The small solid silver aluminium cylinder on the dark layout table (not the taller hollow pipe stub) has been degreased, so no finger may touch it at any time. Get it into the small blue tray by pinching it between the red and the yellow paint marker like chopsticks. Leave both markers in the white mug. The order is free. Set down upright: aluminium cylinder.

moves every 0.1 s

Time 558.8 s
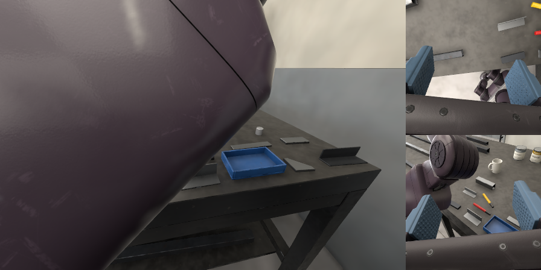C527 R550464286421507560559485579094e613543256 L424474330487590541596522483094e509470301 E535526

hold
R502505502e510502493 L502504502
R504515506499500501500e525506484 L504513505499500501500e505513510
R506525508498500501500e535511481 L505522507498500501500e507521516
R505529506498500501500e535511484 L504526506e506522517
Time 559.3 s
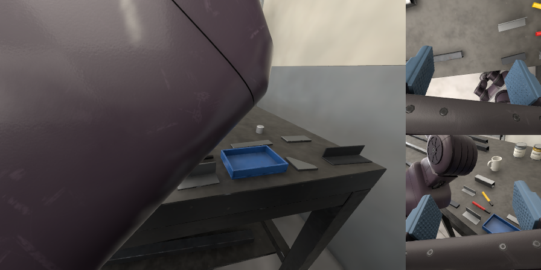C527 R550465286421507560559487579094e616542250 L422473326488590542596521483094e507468299 E535526

R499496494501500500500 L506501502499500501500
hold
hold
R504502501 L503499499
hold
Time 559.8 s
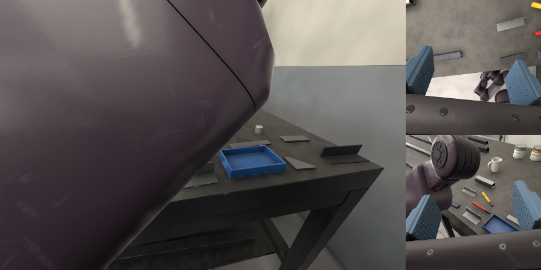C527 R549465286421507560559486579094e616542252 L424474329486590541596522483094e509470302 E535526

R497500499 L497501500
L502503503500499501500
L501501502500497501500
L495499497501494500500
L490499496501492499500
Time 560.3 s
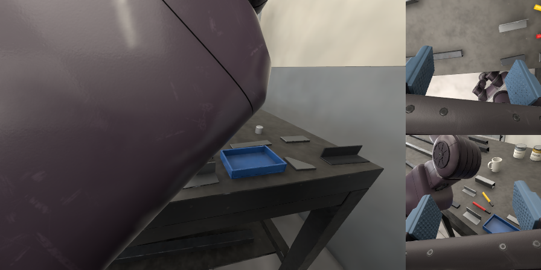C527 R549465286421507560559486579094e617543252 L423475329484590541597523489094e509471303 E535526

L490501497501489499500e495505514
L490501497501486500500e494510519
L488500495502483500500e493510519
L485498493502481500500e492511521
L483498490503479500500e488511523
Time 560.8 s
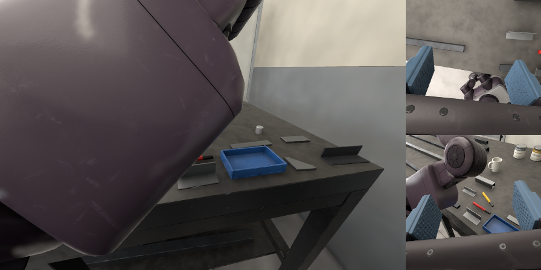C527 R549465286421507560559486579094e617543252 L417475327475589538597522513094e505475311 E535526

L484498489504477501500e489516526
L484497488505474502500e486517527
R501500500 L483494486506472503500e484518528
L483493484507470504500e481520529
L485491482508469505500e479522530
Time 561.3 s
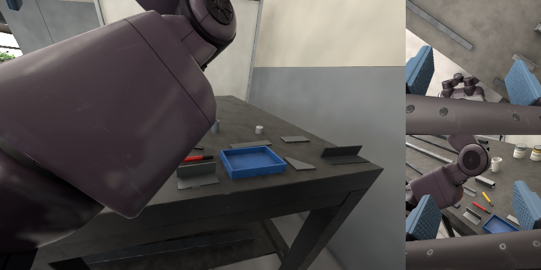C527 R550465286421507560559486579094e617543252 L408472319453583528575521562094e498484325 E535526

L488490481510467507500e477525530
L491488479511466509500e474527530
L495486478513465511500e471528529
L498483477515465513500e467529528
L503481478516465516500e464530527
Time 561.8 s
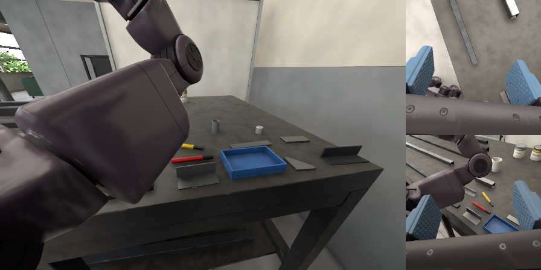C527 R550465286421507560559486579094e617543252 L405466309429569511527513595094e484497340 E535526

L509480479517465518500e462531525
L515479480519466521500e460532522
L522478483521468525500e456531519
L527479485521470528500e453531516
L534481489522472531500e451530513
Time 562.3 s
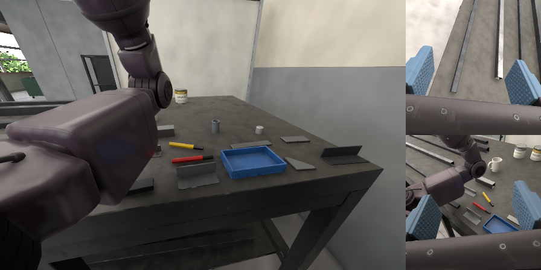C527 R550465286421507560559486579094e617543252 L415454299408532478469471590094e463513351 E535526

L541483494522474535500e450528509
L546487498522477538500e448526505
L550492504521480541500e446523501
L554497510519484544500e445520497
L556503516517488547500e445516493
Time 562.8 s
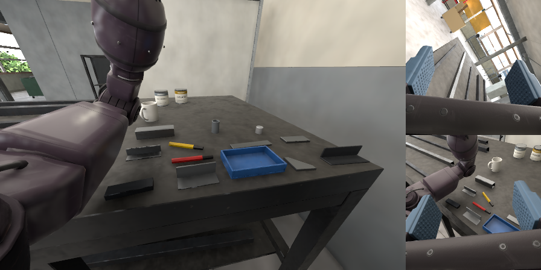C527 R550465286421507560559486579094e617543252 L438449300414485451478424561094e437525353 E535526

L558511521515491548500e446512490
L557520524512493549500e447506486
L556528525509493548500e449500483
L552535523506491544500e452492481
L548541518505485538500e457485479
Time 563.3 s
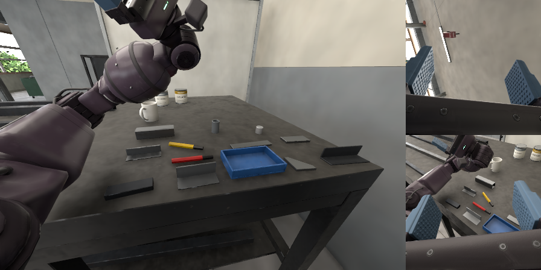C527 R549465286421507560559486579094e617543252 L470462313463436433545424547094e410527346 E535526

L544546511508476529500e461478478
L538548504515467517500e467474478
L529546499522464504500e475475481
L522541498527465494500e481477483
L518538501531468488500e484481485
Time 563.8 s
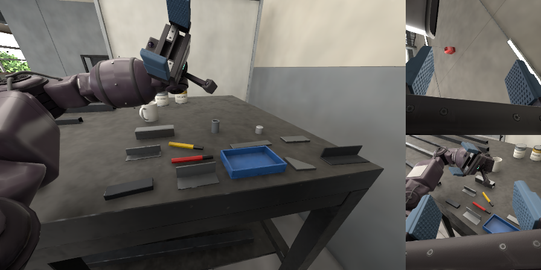C527 R550465286421507560559486579094e617543252 L486486315518459411529415545094e395516336 E535526

L513536505533472485500e487483485
L509534510534476484500e488484486
L507532515535479484500e488484485
L504531518535482484500
L500530522535485485500
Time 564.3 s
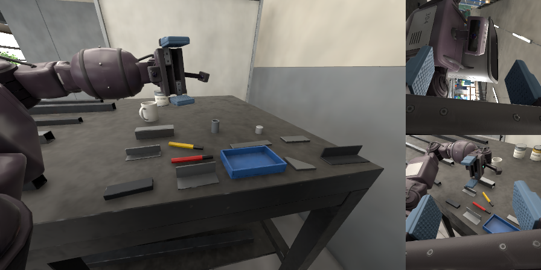C527 R549465286421507560559486579094e617543252 L489501321546500411495400497094e389508329 E535526

L497529525534488487500
L494526526534490488500
L492524528533492490500
L490522529532494491500
L488521529531495493500
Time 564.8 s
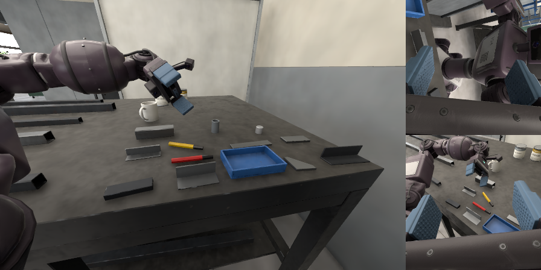C527 R549465286421507560559486579094e617542252 L486514335564537432480423440094e383504322 E535526

L486518529530497494500e489496487
L485515528528498495500e490499489
L484514528527499496500e491500490
L483514526525499498500e491500489
L484511523521500499500
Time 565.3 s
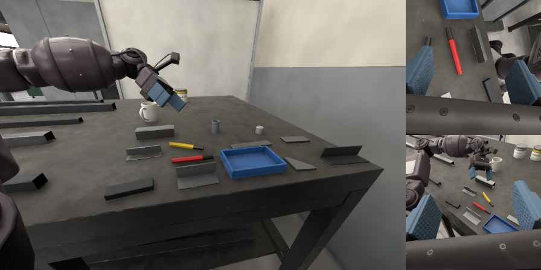C527 R549465286421507560559486579094e617543252 L478523350570560460478465409094e378503316 E535526

L485509521519500500500
L486508519518501500500
L487506516516501500500
L488505514513501501500
L490505512510501501500e496503496
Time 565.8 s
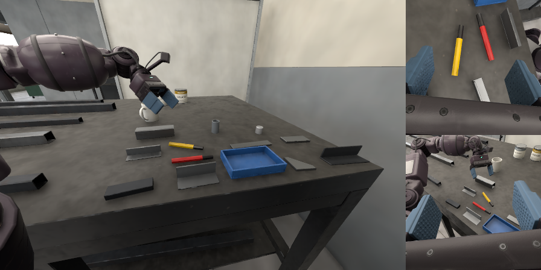C527 R549465286421507560559486579094e617543252 L471526359569568476477490403094e376502312 E535526

L492504509508501501500
L494502507507500500500
L496501504505500500500
L498501502
L500501501
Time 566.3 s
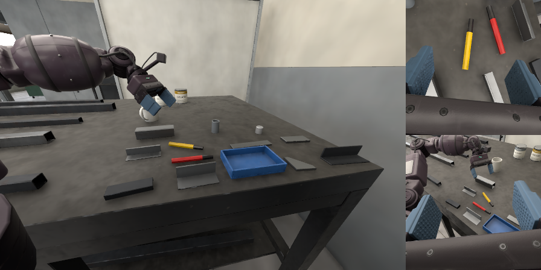C527 R549465286421507560559486579094e617542252 L468528362569571483476500403094e374503311 E535526

hold
hold
hold
hold
hold
